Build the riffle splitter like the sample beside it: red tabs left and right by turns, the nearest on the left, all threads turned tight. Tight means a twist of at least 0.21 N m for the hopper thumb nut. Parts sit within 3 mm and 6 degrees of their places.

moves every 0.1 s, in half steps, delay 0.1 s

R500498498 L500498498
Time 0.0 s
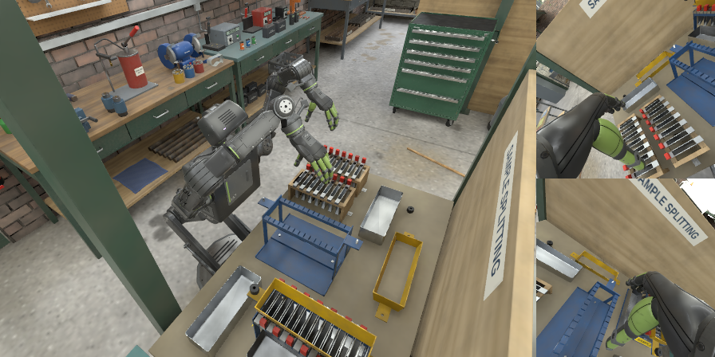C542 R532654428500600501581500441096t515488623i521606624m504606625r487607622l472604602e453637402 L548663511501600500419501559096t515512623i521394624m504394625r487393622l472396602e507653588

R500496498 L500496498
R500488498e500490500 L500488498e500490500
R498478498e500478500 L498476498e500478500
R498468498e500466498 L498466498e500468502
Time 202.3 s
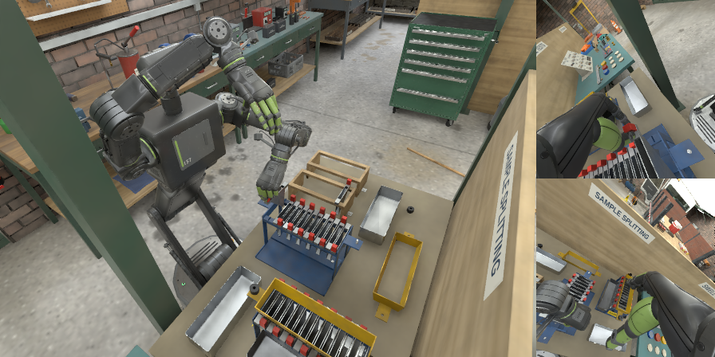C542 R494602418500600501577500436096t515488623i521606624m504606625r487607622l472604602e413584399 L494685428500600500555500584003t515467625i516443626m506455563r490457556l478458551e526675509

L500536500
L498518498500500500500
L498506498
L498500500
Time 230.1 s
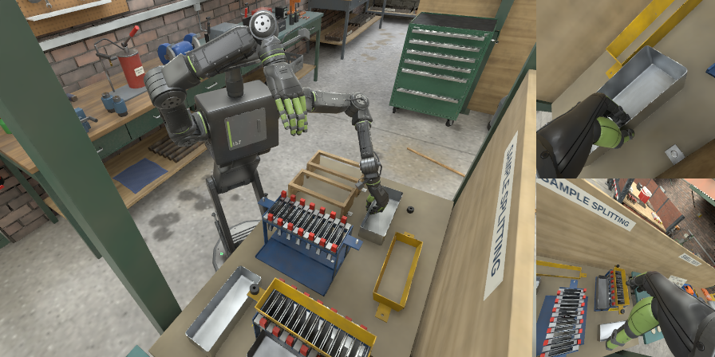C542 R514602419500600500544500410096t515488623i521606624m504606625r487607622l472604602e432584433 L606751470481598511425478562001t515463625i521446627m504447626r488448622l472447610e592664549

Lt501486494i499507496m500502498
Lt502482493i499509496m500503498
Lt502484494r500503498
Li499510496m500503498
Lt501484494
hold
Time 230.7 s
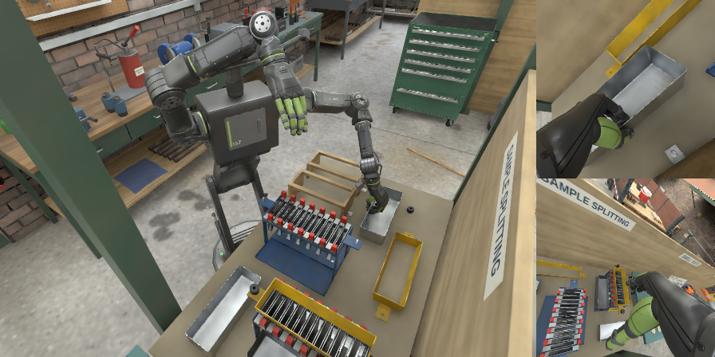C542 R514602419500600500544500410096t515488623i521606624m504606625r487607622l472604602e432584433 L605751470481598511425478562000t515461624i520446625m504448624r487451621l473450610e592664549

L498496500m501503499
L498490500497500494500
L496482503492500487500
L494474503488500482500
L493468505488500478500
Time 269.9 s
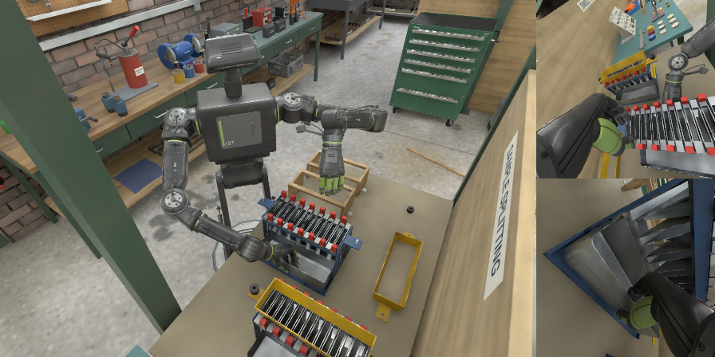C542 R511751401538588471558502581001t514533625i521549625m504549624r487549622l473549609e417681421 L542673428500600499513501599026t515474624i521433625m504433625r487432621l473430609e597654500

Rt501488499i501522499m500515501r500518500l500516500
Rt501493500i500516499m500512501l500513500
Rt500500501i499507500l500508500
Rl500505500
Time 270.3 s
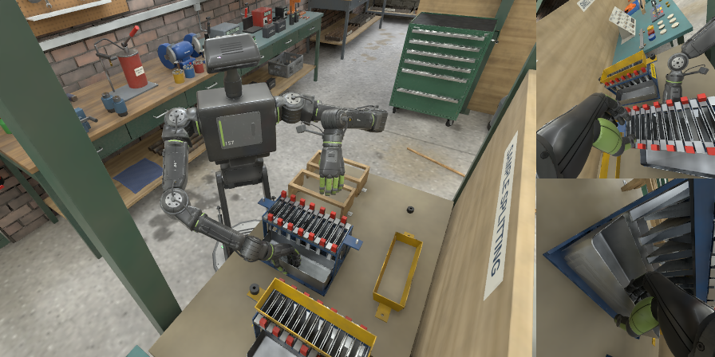C542 R511751401538588471558502581028t515522624i522567624m504565624r487566622l472565609e417681421 L542673428500600499513501599026t515474624i521433625m504433625r487432621l473430609e597654500

Rt500503500r500500499
Rm500501500
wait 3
Rt500505500i500496500m500496500r500496500l500495500
hold
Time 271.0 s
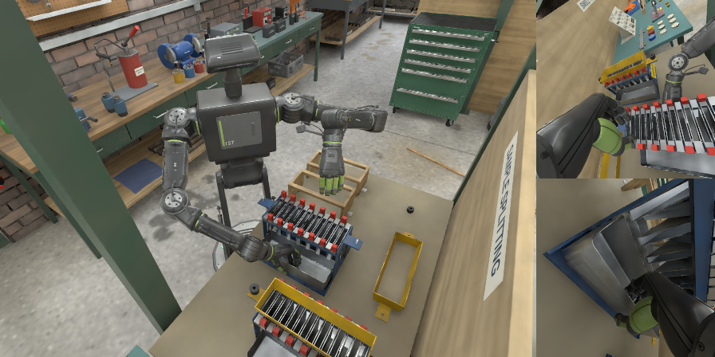C542 R511751401538588471558502581026t515526624i521567625m504567625r487568621l472570609e417681421 L542673428500600499513501599026t515474624i521433625m504433625r487432621l473430609e597654500

Rt500505500i500496500m500496500r500496500l500495500
Rt500505500i500495500m500496500r500496500l500494500
Rt500504500m500496500r500496500l500494500
Rt500504500i500495500m500496500r500496500l500494500
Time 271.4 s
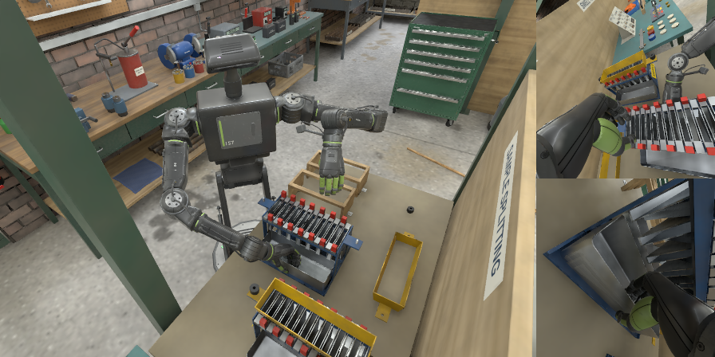C542 R511751401538588471558502581016t515531624i521563625m504563625r487563621l472564609e417681421 L542673428500600499513501599026t515474624i521433625m504433625r487432621l473430609e597654500

Rt499500500i500495500m500496500r500496500l500494500
Ri500495500m500496500r500496500l500494500
Ri500495500m500496500r500496500l501495500
Ri500495500m500496500r500495500
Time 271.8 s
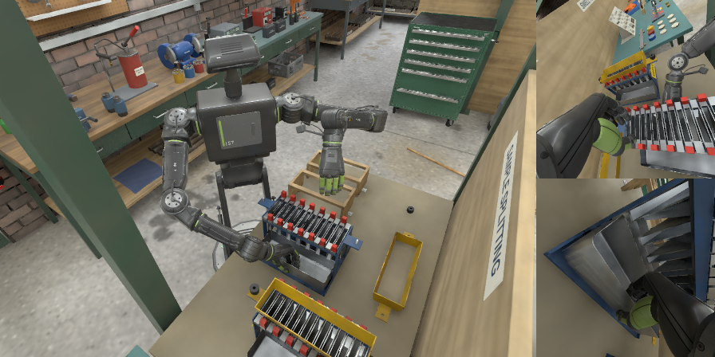C542 R511751401538588471558502581010t515532625i521557625m504558625r487558621l472556609e417681421 L542673428500600499513501599026t515474624i521433625m504433625r487432621l473430609e597654500

Ri500495500m500495501r500495500
Rr500495500
Rt501505499i500499499m501500500r500495500l500497500
Rt501511497i500497498m501501498
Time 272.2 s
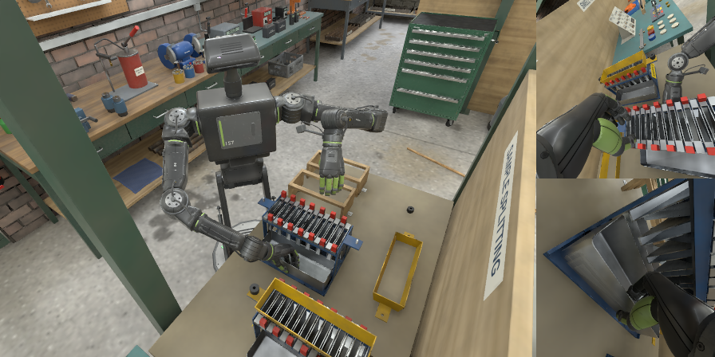C542 R511751401538588471558502581005t515532625i521551626m504553626r487552621l473553609e417681421 L542673428500600499513501599026t515474624i521433625m504433625r487432621l473430609e597654500

Rt502516495i500495497m501499498
Rt502518494i500494497m500498498
Rr501497499
Ri499494498m500498500
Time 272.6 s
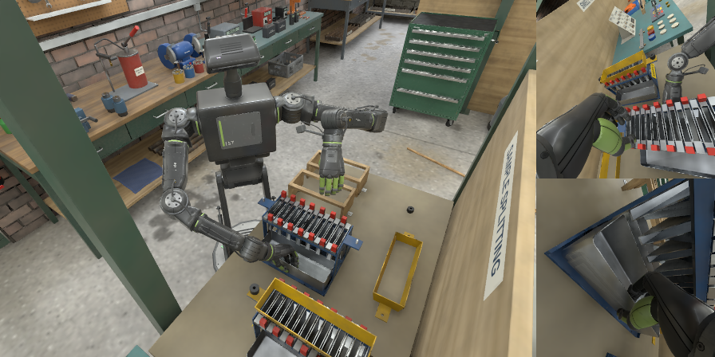C542 R511751400538588471558502581000t515536624i521549624m505552624r487550622l473550609e417681421 L542673428500600499513501599026t515474624i521433625m504433625r487432621l473430609e597654500

Rm500499500r501496498
R501496504
R504498501
Ri500494497
R504496501r501497499
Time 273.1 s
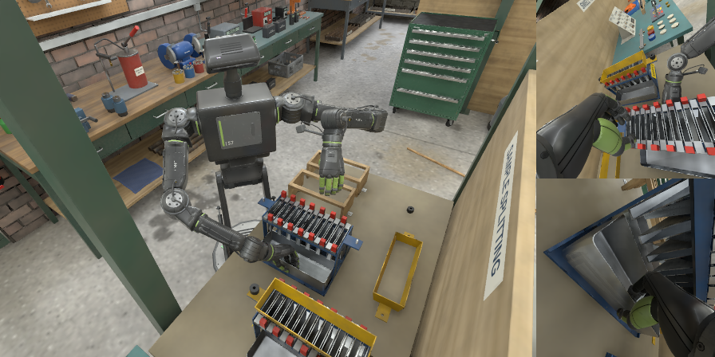C542 R511751400538588471558502581000t515536624i520549624m504551624r487549622l473550609e417681421 L542673428500600499513501599026t515474624i521433625m504433625r487432621l473430609e597654500

hold
hold
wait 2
R502498502
R506498501
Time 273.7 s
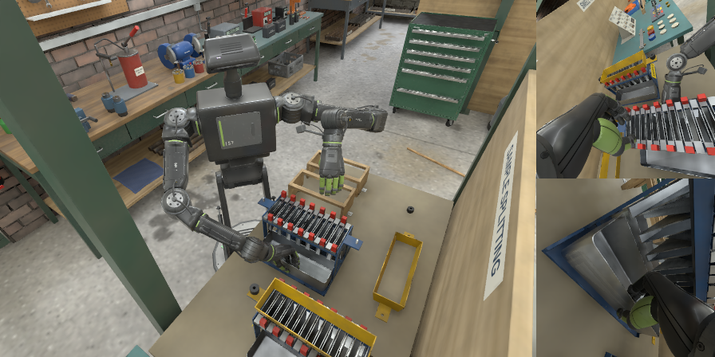C542 R511751400538588471558502581000t515536624i521549624m504551624r488550622l473550609e418681421 L542673428500600499513501599026t515474624i521433625m504433625r487432621l473430609e597654500

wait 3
Ri499494498
hold
hold
Rt500508498i500497499r500498499
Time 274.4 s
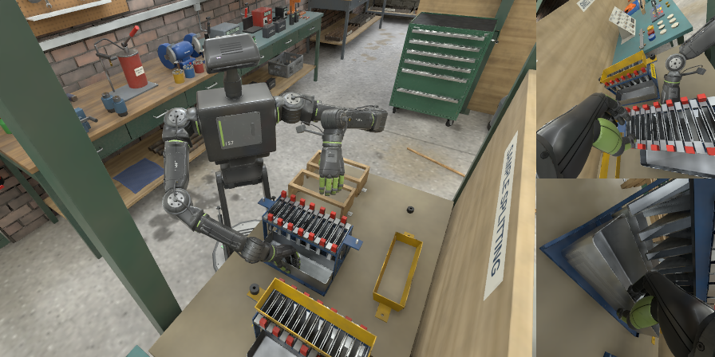C542 R512751399538588471558502581000t515536624i521549624m504551624r488549622l473550609e419681421 L542673428500600499513501599026t515474624i521433625m504433625r487432621l473430609e597654500

Rt500501500i500500499r500499500
Rt500498500i500502500m500502500r500502500l500502500
Rt500496499i500505500m500505500r500505500l500505500
Rt500491499i501515501m500513501r500518501l500515500
Rt500489500i500515501m500514502r500514500l499515500
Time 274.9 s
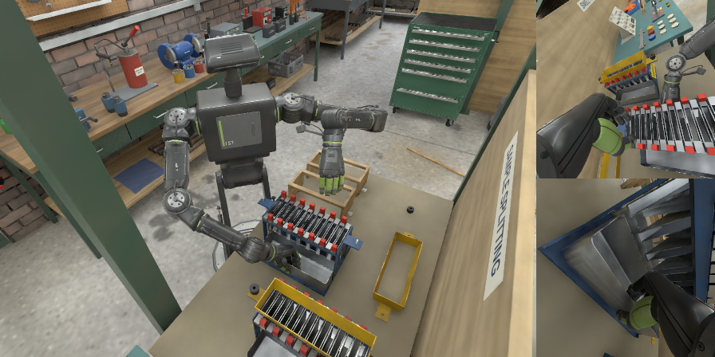C542 R512751400538588471558502581004t515532624i521551624m504552623r488551622l473552609e419681421 L542673428500600499513501599026t515474624i521433625m504433625r487432621l473430609e597654500

R498496500t500492500i500512501l500510500
Rt500499501i499506501r500505499l500508500
Rt500503500m500502500
hold
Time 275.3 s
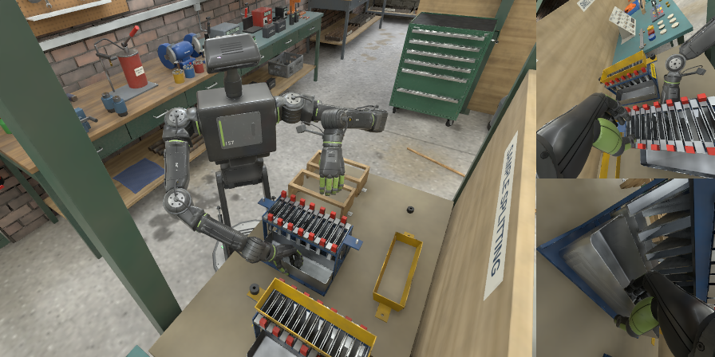C542 R512751400538588471558502581028t515523624i521566625m504566625r488565622l473567609e419681421 L542673428500600499513501599026t515474624i521433625m504433625r487432621l473430609e597654500

Rl500501500
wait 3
Rt500504500i500493499m500495500r500495500l500495500
hold
Rt500504500i500494500r500495500l500494500
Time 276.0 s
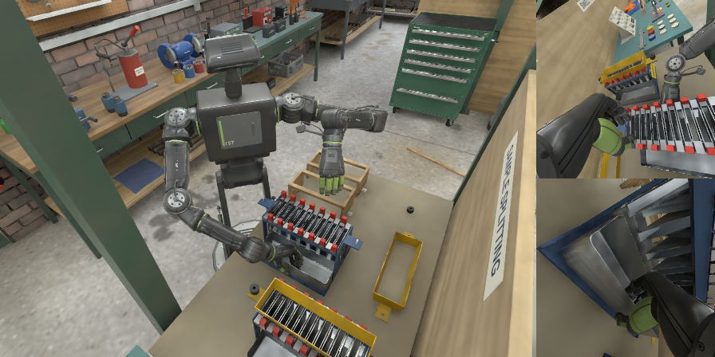C542 R512751400538588471558502581021t515528624i521564625m504565625r488565622l472568610e419681421 L542673428500600499513501599026t515474624i521433625m504433625r487432621l473430609e597654500

Rt500504500i500496500m500495500r500495500l500494500
Ri500496500m500495500r500495500l500494500
Rt500503500i500495500m500495500r500495500l500494500
Rt500504500i500495500m500495500r500495500l500494500
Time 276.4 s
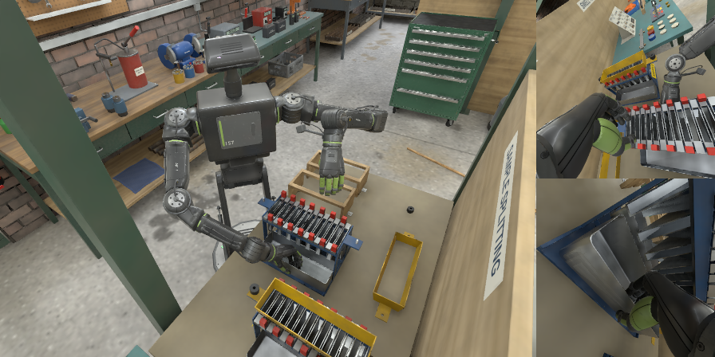C542 R512751400538588471558502581011t515532624i521558625m504559625r488559622l472560610e419681421 L542673428500600499513501599026t515474624i521433625m504433625r487432621l473430609e597654500

Rt500499500i500495500m500495500r500495500l500494500
Ri500495500m500495500r500495500l500495500
R498498502t500502500i500498500m499500500r500494500l500495500
Rt500508499i500498499m500500499r500497500l500499499
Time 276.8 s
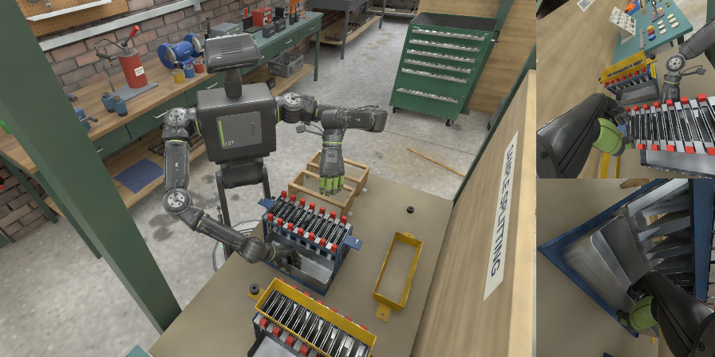C542 R512751400538588471558502581006t515532624i521552626m504553625r487553622l472554610e419681421 L542673428500600499513501599026t515474624i521433625m504433625r487432621l473430609e597654500

Rt501514497i500495498m500499499
Rt501519494i500493497m500496498r500497500l500498500
hold
Rt502517494i499493497m500496499r501497499l500496500
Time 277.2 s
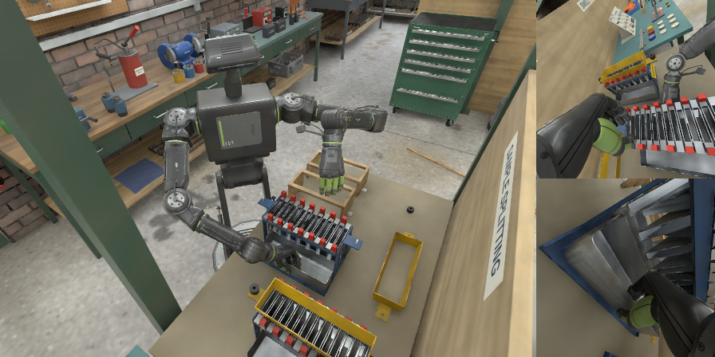C542 R512751399538588471558502581000t515536624i521550625m504551624r487551622l472552609e419681421 L542673428500600499513501599026t515474624i521433625m504433625r487432621l473430609e597654500

Ri499492497r501496498
Rr501496498
Rm500499499l501499500
R497498507t502518494i499493497
R494498509
R492498510
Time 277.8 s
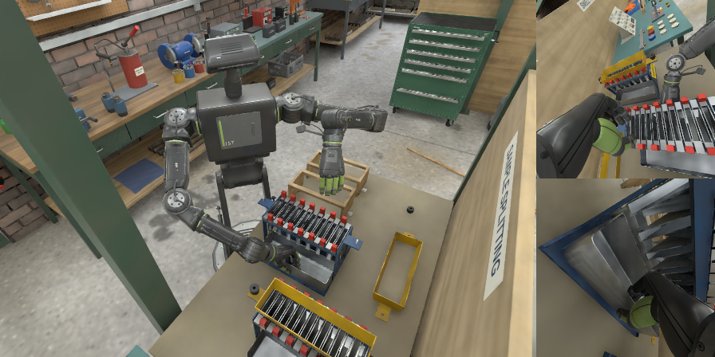C542 R512751399538588470558502581000t515536624i521549625m504550624r488550622l472549610e419681421 L542673428500600499513501599026t515474624i521433625m504433625r487432621l473430609e597654500

R494498509
hold
hold
hold
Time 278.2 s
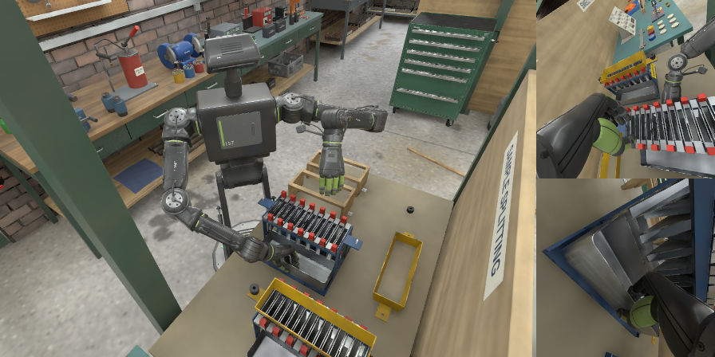C542 R511751400538588470558502581000t515536624i520549625m504550624r487550622l472549610e417681421 L542673428500600499513501599026t515474624i521433625m504433625r487432621l473430609e597654500

Rt501509497i500497499m500499500r500498499
Rt499500500i500500501m500500501r500500501l499500500
Rt500498500i500502500m500502500r500502500l500503500
Rt500496500i500505500m500505500r500505500l500504500
Rt501491499i500515500m500513500r500516499l500515501
Rt501489499i500517501m500514501r500514500l500519500
Rt500492499m500511501r501509499l500515500
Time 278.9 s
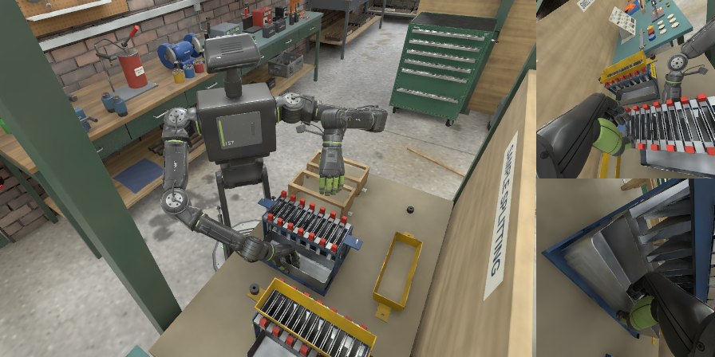C542 R511751401538588471558502581009t515531625i521554625m504556624r487555622l472555610e417681421 L542673428500600499513501599026t515474624i521433625m504433625r487432621l473430609e597654500

Rt500499500m500506501r500506500l501508499
hold
hold
Rt500502500
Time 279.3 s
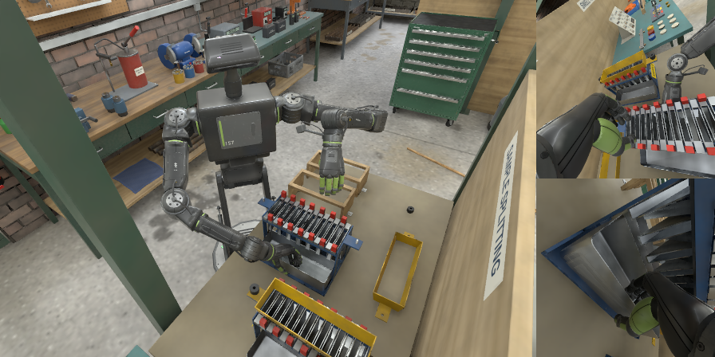C542 R511751401538588471558502581027t515524624i520567626m504567625r488567622l472570610e417681421 L542673428500600499513501599026t515474624i521433625m504433625r487432621l473430609e597654500

hold
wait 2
R496468501
R496438501e486462482
R493412493e481446477
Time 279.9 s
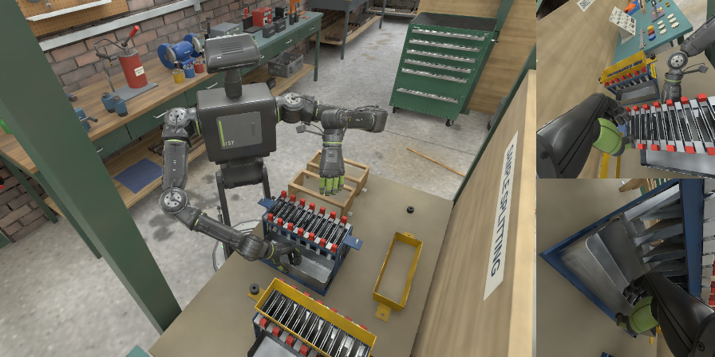C542 R511747400538588471558502581026t515526624i520567626m504567625r487568622l473570609e416680421 L542673428500600499513501599026t515474624i521433625m504433625r487432621l473430609e597654500

R487396486500504500500e476440478
R486392488500520500500e464432480
R487402496500538500500e460422483
R491418506500546500500e471412485
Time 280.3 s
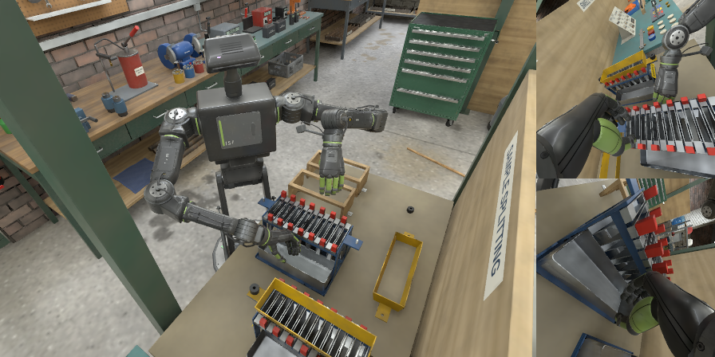C542 R509725398534588466567503575026t515526624i520567626m504567625r487568622l473570609e410666416 L542673428500600499513501599026t515474624i521433625m504433625r487432621l473430609e597654500

R496430511500546500500e490394488
R496438511502546500500 Le500502498
R494440511502544500500e502422502
R496436509502544500500e490472502
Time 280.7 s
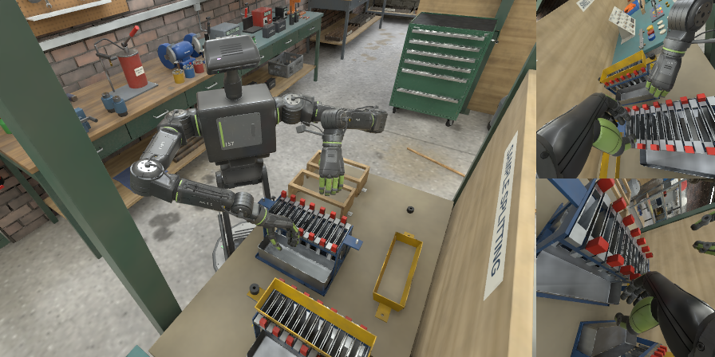C542 R508710399521587456588503548026t515526624i520567626m504567625r487568622l473570609e407643413 L542672428500600499513501599026t515474624i521433625m504433625r487432621l473430609e597655500

R491436504502552500500e492488501
R490424500500556498500
R492426500500554498500
R492434501500548498500
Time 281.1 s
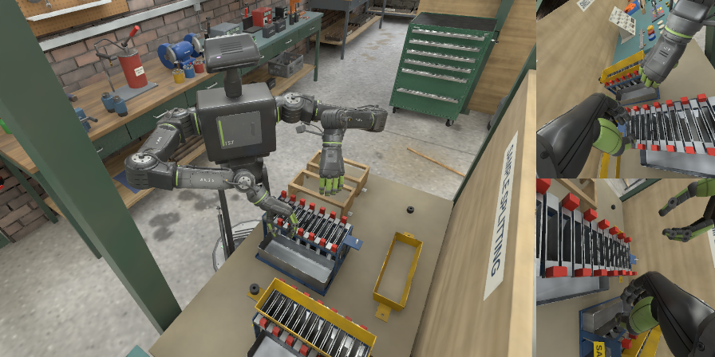C542 R506695399504588452599502511026t515526624i520567626m504567625r487568622l473570609e405637414 L542673428500600499513501599026t515474624i521433625m504433625r487432621l473430609e597654500

R492450501500538500500
R494464499500526500500
R496478499500516500500
R496488501500508500500
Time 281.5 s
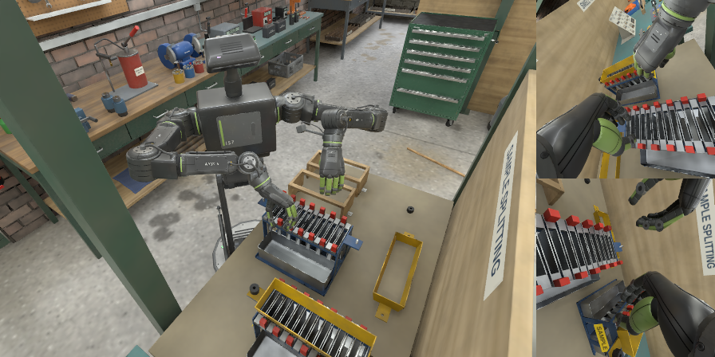C542 R504685399492588452599501486026t515526624i520567626m504567625r487568622l473570609e409631415 L542673428500600499513501599026t515474624i521433625m504433625r487432621l473430609e597654500

hold
hold
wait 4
R496500501
hold
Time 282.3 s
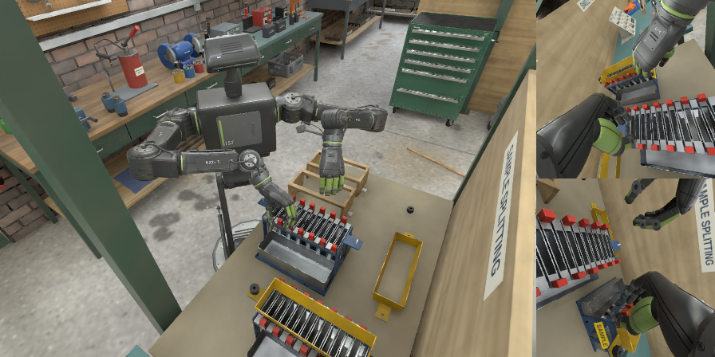C542 R504685399491588453599502484026t515526624i520567626m504567625r487568622l473570609e409630415 L542673428500600499513501599026t515474624i521433625m504433625r487432621l473430609e597654500

hold
hold
B500500501
B500500505
B500500511
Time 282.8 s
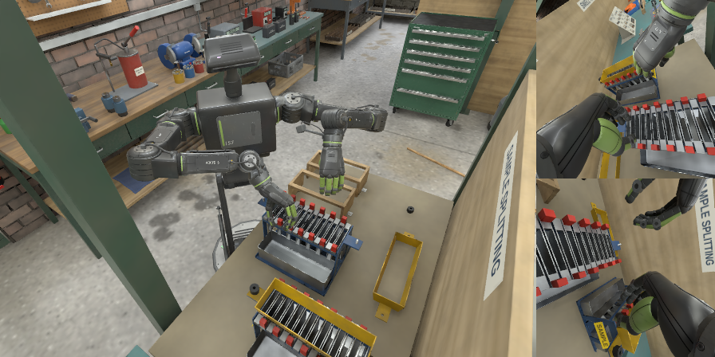C542 R504685399491588453599502484026t515526624i520567626m504567625r487568622l473570609e409630415 L542673428500600499513501599026t515474624i521433625m504433625r487432621l473430609e597654500

B500500517
B500500523
B500500528
B500500534
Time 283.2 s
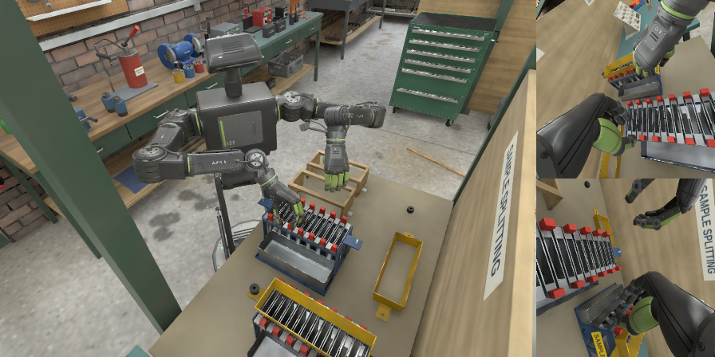C542 R511685401494588452599502490026t515526624i520567626m504567625r487568622l473570609e414630412 L547673433500600499507501600026t515474624i521433625m504433625r487432621l473430609e597654507

B500500539
B500500545
B500500550
B500500554
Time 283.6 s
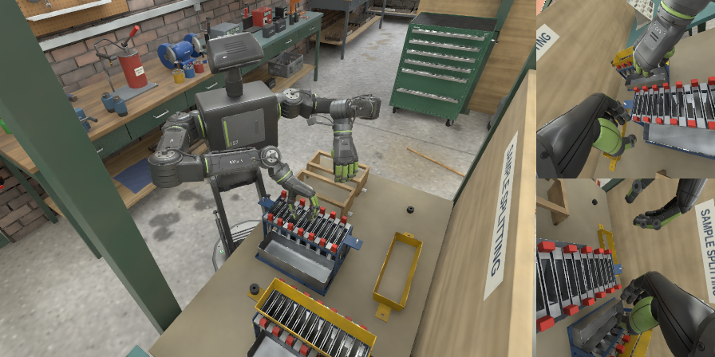C542 R525685408500588452600502503026t515526624i520567626m504567625r487568622l473570609e427630407 L556673444500600499494501600026t515474624i521433625m504433625r487432621l473430609e597654523

B500500558
B500500563
B500500567
B500501570
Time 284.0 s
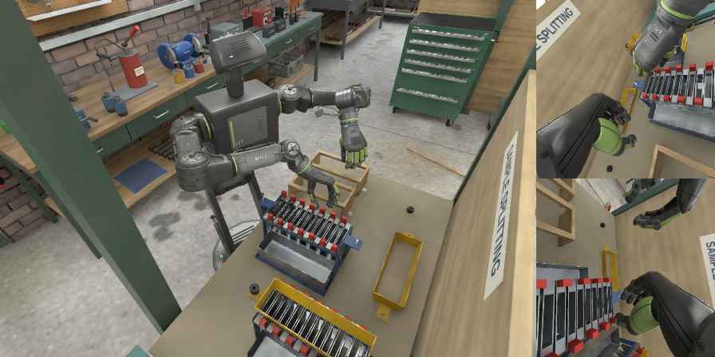C542 R543685421509588453598502521026t515526624i520567626m504567625r487568622l473570609e446630402 L568673462500600499476501597026t515474624i521433625m504433625r487432621l473430609e594654546

B500501573
B500500576
B500500579
B500500580
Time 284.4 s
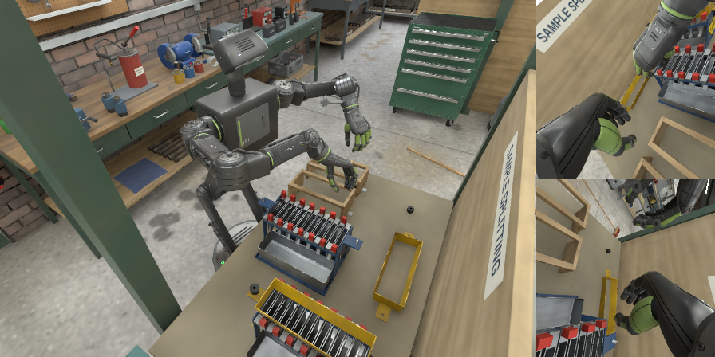C542 R562685442519588456590502543026t515526624i520567626m504567625r487568622l473570609e472630401 L577673487500600499455501589026t515474624i521433625m504433625r487432621l473430609e583654575

B500500582
B500500583
B500500584
B500500584
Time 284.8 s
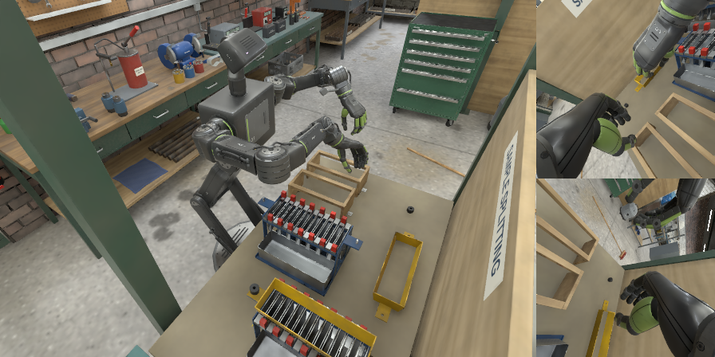C542 R577685469530588462577502564026t515526624i520567626m504567625r487568622l473570609e500630407 L580673517500600499434501575026t515474624i521433625m504433625r487432621l473430609e564654603

B500500584
B500501583
B500501582
B500500581
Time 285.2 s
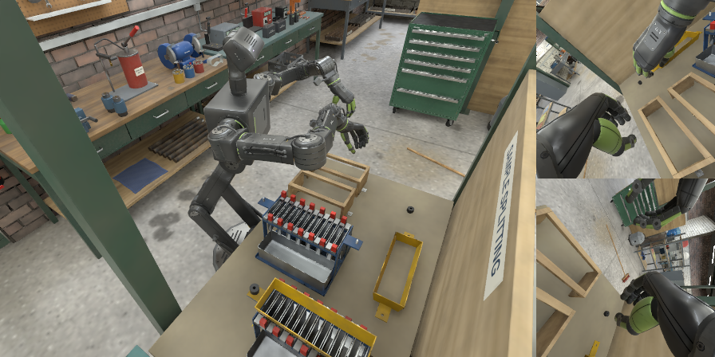C542 R585685500538588471558502582026t515526624i520567626m504567625r487568622l473570609e526630420 L575673546501600500417501555026t515474624i521433625m504433625r487432621l473430609e538654626

B500500579
B500500577
B500500574
B499500571
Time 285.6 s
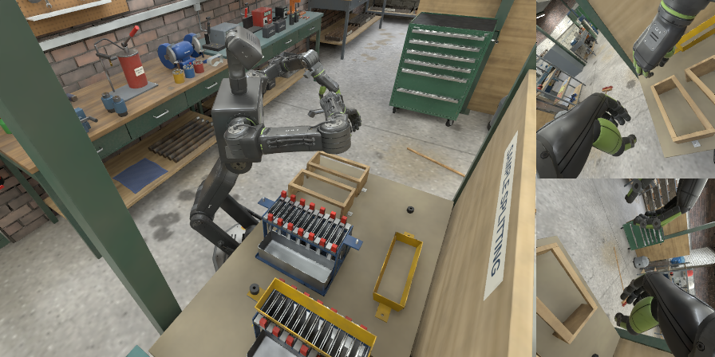C542 R585685529544588481537502593026t515526624i520567626m504567625r487568622l473570609e547630438 L564673572501600500406501534026t515474624i521433625m504433625r487432621l473430609e509654640

B500500568
B500500564
B500500560
B500500556
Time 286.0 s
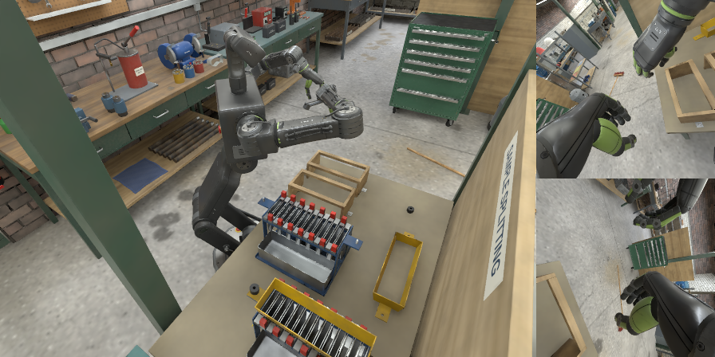C542 R579685554547588490517502599026t515526624i520567626m504567625r487568622l473570609e561630457 L550673592501600500401501514026t515474624i521433625m504433625r487432621l473430609e481654647

B500500552
B500500546
B500500541
B500500536
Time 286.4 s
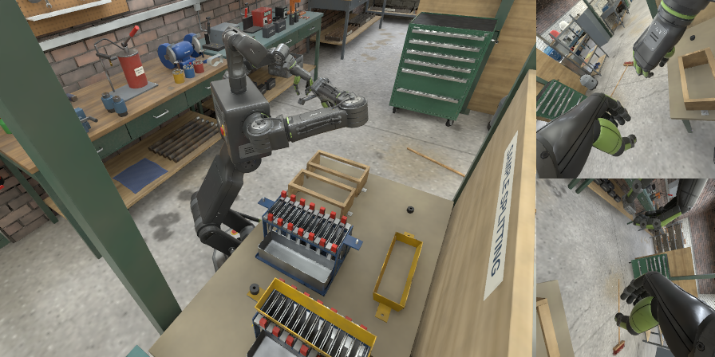C542 R572685571548588498501502600026t515526624i520567626m504567625r487568622l473570609e569630473 L537673604501600500400501498026t515474624i521433625m504433625r487432621l473430609e460654648

B500500530
B500500524
B500500519
B500500513
